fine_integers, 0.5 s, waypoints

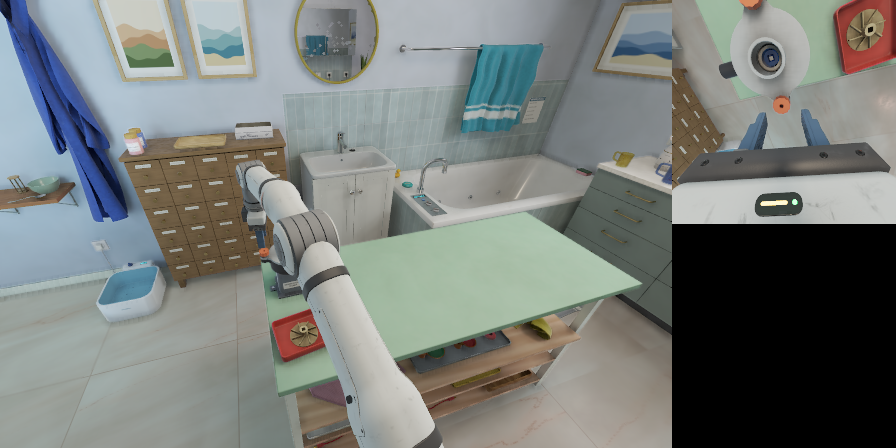R 775 205 1055, 6 2 -100, -100 8 -6, 47. Camera 12 132 1598, 81 -18 -56, -21 -98 0
77494,20528,105513,-20938,22679,-444,4703

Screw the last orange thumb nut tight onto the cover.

74039,19525,109549,-19547,21177,-1862,4703
